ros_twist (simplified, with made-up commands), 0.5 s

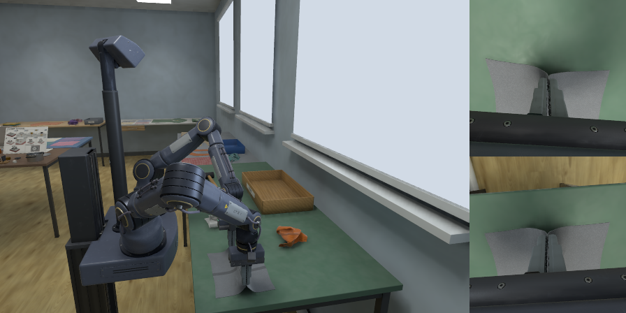R 398 -304 50, -1 0 -100, -100 -1 1, 2. L 395 -67 50, -2 0 -100, 100 1 -2, 2. Base. Camera 198 -1098 688, 19 95 -25, 98 -20 0

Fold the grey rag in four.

right_twist: {linear: {x: -0.058, y: -0.033, z: 0.094}, angular: {x: 0.01, y: 0.14, z: 0.00}}
right_gripper: {position: 0.000}
left_twist: {linear: {x: -0.056, y: -0.032, z: 0.095}, angular: {x: 0.01, y: 0.13, z: -0.01}}
left_gripper: {position: 0.000}
cmd_vel: {linear: {x: 0.000, y: 0.000}, angular: {z: 0.000}}
